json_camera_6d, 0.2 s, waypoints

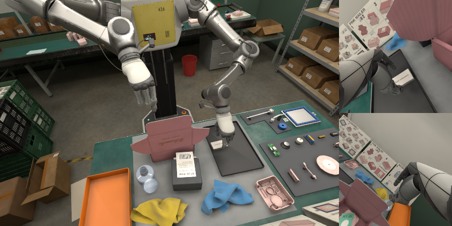R -57 -25 522, 17 81 57, 36 48 -80, 16, tips 15 28 134, 16 73 135, 7 47 80, -11 43 71. L 248 132 787, 9 68 73, -21 -70 68, 36, tips 13 -15 134, 16 -87 135, 7 -47 80, -11 -43 71. Base. Camera 733, -9 -69 -72
{"right": {"position": [-0.057, -0.025, 0.522], "rotation": [0.919, -0.336, 0.208, 0.358, 0.484, -0.798], "gripper": 0.016, "thumb": [0.015, 0.028, 0.134], "index": [0.016, 0.073, 0.135], "middle": [0.007, 0.047, 0.080], "ring": [-0.011, 0.043, 0.071]}, "left": {"position": [0.248, 0.132, 0.787], "rotation": [-0.974, 0.213, -0.082, -0.210, -0.700, 0.683], "gripper": 0.036, "thumb": [0.013, -0.015, 0.134], "index": [0.016, -0.087, 0.135], "middle": [0.007, -0.047, 0.080], "ring": [-0.011, -0.043, 0.071]}, "base": [0.000, 0.000, 0.000]}

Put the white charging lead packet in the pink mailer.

{"right": {"position": [-0.061, -0.024, 0.523], "rotation": [0.932, -0.312, 0.185, 0.327, 0.501, -0.801], "gripper": 0.016, "thumb": [0.015, 0.028, 0.134], "index": [0.017, 0.073, 0.136], "middle": [0.007, 0.047, 0.080], "ring": [-0.011, 0.043, 0.072]}, "left": {"position": [0.247, 0.132, 0.787], "rotation": [-0.974, 0.213, -0.082, -0.211, -0.700, 0.683], "gripper": 0.036, "thumb": [0.012, -0.015, 0.134], "index": [0.016, -0.087, 0.136], "middle": [0.007, -0.047, 0.080], "ring": [-0.011, -0.043, 0.071]}, "base": [0.000, 0.000, 0.000]}
